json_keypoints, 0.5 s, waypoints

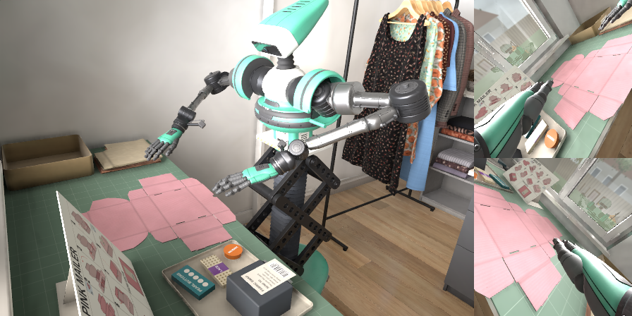R 446 -233 837, 20 9 -98, 88 42 22, 29, tips 55 104 74, 27 143 97, 5 153 102, -18 145 97, -40 123 85. L 397 276 895, 21 -10 -97, -88 41 -23, 29, tips 55 -104 74, 27 -143 97, 5 -153 102, -18 -145 97, -39 -120 88. Base. Camera 949 1070 1440, -50 -77 -39, -85 53 3
{"right": {"points": [422.0, -243.9, 954.0, 423.8, -243.1, 831.5, 467.4, -222.5, 842.3], "thumb": [55.1, 103.7, 74.0], "index": [26.9, 143.3, 97.0], "middle": [4.7, 152.9, 101.8], "ring": [-17.9, 144.6, 97.5], "little": [-40.0, 122.8, 85.3]}, "left": {"points": [371.2, 287.9, 1012.0, 375.2, 286.5, 889.6, 418.5, 266.2, 901.1], "thumb": [55.4, -104.0, 74.4], "index": [27.0, -143.3, 96.5], "middle": [4.7, -153.1, 101.5], "ring": [-17.8, -145.1, 97.3], "little": [-39.5, -120.4, 88.4]}, "base": [0.0, 0.0, 0.000]}

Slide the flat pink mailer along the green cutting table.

{"right": {"points": [420.9, -243.1, 954.8, 422.7, -242.5, 832.2, 466.6, -221.8, 843.1], "thumb": [55.1, 103.6, 74.1], "index": [27.0, 143.3, 97.0], "middle": [4.8, 153.0, 101.7], "ring": [-17.1, 143.9, 98.4], "little": [-40.1, 122.8, 85.3]}, "left": {"points": [370.0, 288.7, 1012.2, 374.2, 287.2, 889.8, 417.5, 266.8, 901.4], "thumb": [54.8, -103.8, 74.3], "index": [26.7, -142.8, 97.3], "little": [-39.9, -122.1, 85.4]}, "base": [33.4, -27.3, 0.024]}
